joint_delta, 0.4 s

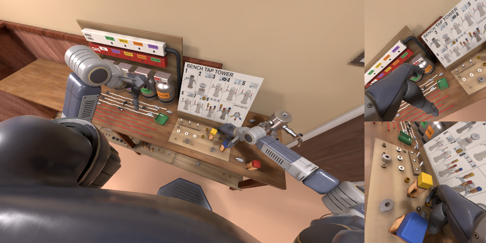R joints 49 56 -109 83 61 -34 -7, 483 -98 821, 0 0 -100, 64 77 0, 14, tips 18 26 107, 18 67 108, 6 44 74, -10 40 66, -21 39 59. L joints 74 58 -50 130 60 -108 27, 382 296 1131, 0 0 -100, -100 0 0, 96, tips 15 12 123, 21 -106 124, 4 -106 125, -13 -107 122, -28 -104 102. Torso joints 661. Base. Camera 99 24 1508, 50 18 -85, 33 -94 0

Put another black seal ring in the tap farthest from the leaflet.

R496488497484497511493501t500501500i500500500m500500500r500500500l501500499 L500500500500500500500500 B500500500
